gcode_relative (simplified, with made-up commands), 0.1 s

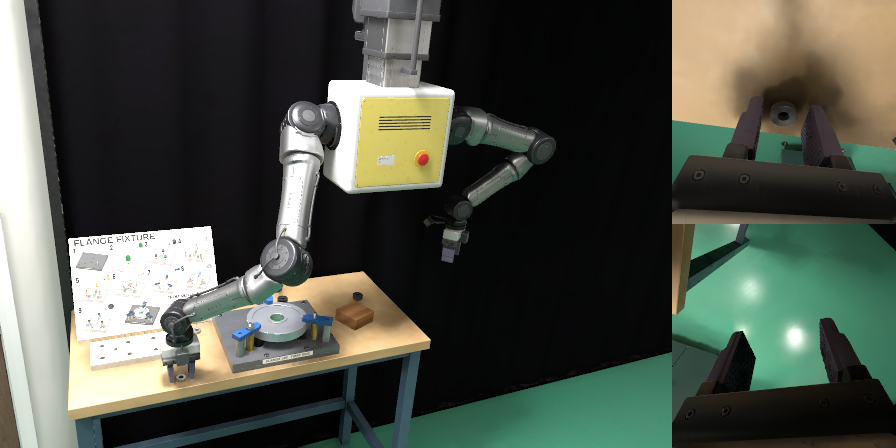R 93 -354 177, 0 0 -100, 64 -76 0, 66. L -58 585 8, 0 0 -100, 0 -100 0, 40. Base. Camera -1324 753 945, 84 -39 -37, -40 -92 7

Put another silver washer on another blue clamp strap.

T2 G91 G1 X-0.4 Y-0.3 Z-0.9
